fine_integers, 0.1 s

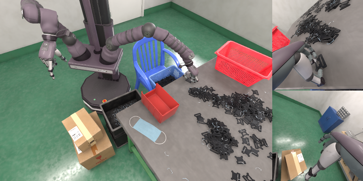R 561 60 1088, 0 0 -100, 100 0 0, 82, tips 15 -25 137, 15 109 141, 7 35 80, -9 32 70, -22 32 63. L 139 879 697, 0 -1 -100, -48 -88 1, 28, tips 15 -11 122, 15 -73 123, 7 -35 80, -9 -32 70, -22 -32 63. Camera 1063 580 1649, -60 -11 -79, -18 98 0
56111,5962,108774,-22217,-22210,44,8187,1511,-2475,13727,1519,10939,14056,696,3484,7973,-888,3206,7024,-2218,3187,6283,13885,87910,69660,30367,-7724,5,2811,1491,-1105,12189,1509,-7347,12251,650,-3485,8026,-868,-3201,6985,-2217,-3192,6266

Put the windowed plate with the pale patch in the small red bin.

56095,5953,108750,-22218,-22213,24,8205,1511,-2436,13742,1539,10930,14061,689,3518,8036,-891,3207,7013,-2232,3120,6315,13889,87892,69643,30377,-7722,10,2092,1496,-1597,12188,1509,-6856,12251,619,-3487,8022,-869,-3202,6975,-2231,-3122,6315
